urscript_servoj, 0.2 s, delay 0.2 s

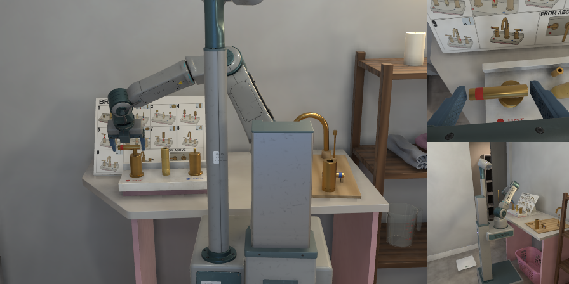R joints -23 44 62 95 101 -71 103, 421 491 155, 57 7 -82, 11 -99 -1, 87. Torso joints 497. Base. Camera -1300 52 706, 95 8 -29, 8 -100 -2
servoj([-0.4099, 0.7666, 1.0736, 1.6498, 1.7712, -1.2316, 1.7936])
rq_move(53)
set_torso([0.497])
set_base([0.000, 0.000, 0.0000])

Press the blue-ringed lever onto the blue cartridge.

servoj([-0.3810, 0.7403, 1.1232, 1.6359, 1.8134, -1.2672, 1.7545])
set_base([0.000, 0.000, -0.0001])
